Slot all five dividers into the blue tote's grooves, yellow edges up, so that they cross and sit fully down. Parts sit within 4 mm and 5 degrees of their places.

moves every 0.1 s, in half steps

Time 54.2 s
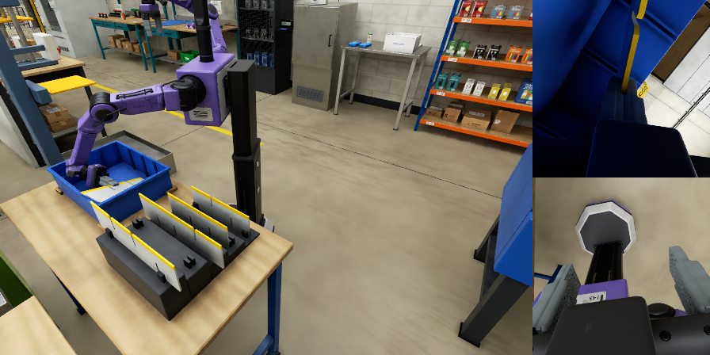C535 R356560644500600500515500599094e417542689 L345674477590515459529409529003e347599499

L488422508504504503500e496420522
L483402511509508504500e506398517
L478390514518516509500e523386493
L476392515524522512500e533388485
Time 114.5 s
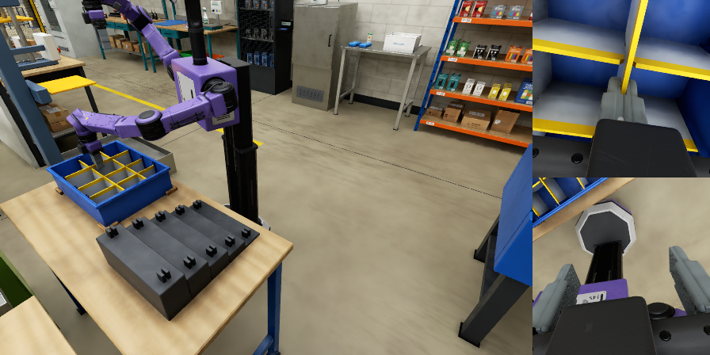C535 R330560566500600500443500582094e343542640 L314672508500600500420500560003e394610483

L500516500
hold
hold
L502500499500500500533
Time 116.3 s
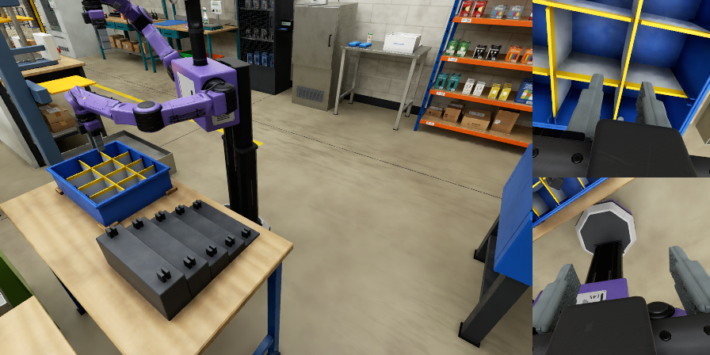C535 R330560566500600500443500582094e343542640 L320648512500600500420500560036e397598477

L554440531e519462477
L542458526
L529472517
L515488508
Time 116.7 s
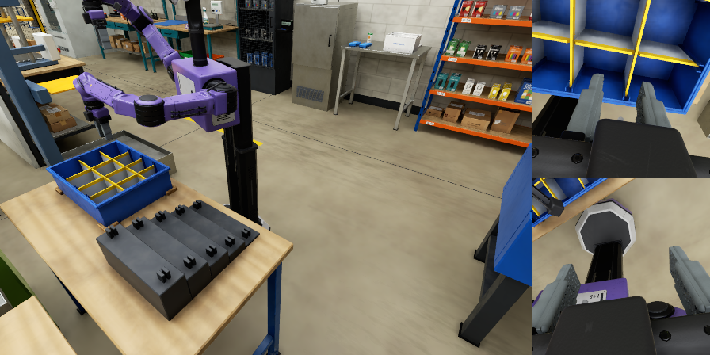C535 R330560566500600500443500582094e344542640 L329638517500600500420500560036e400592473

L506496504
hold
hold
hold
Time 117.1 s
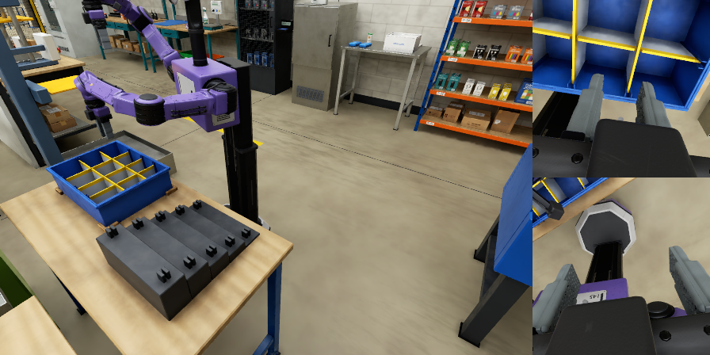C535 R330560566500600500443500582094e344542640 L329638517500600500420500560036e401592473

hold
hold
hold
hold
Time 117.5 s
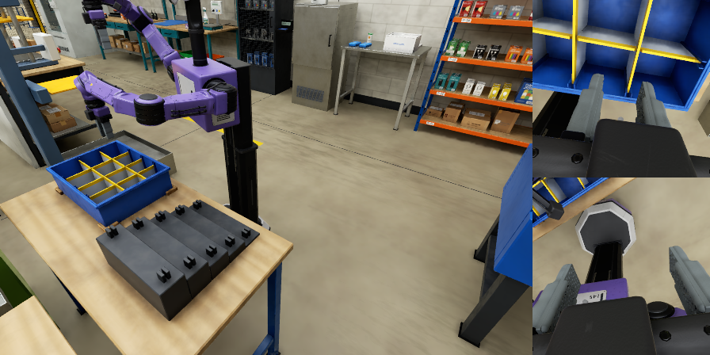C535 R330560566500600500443500582094e344542640 L329638517500600500420500560036e401592473

done
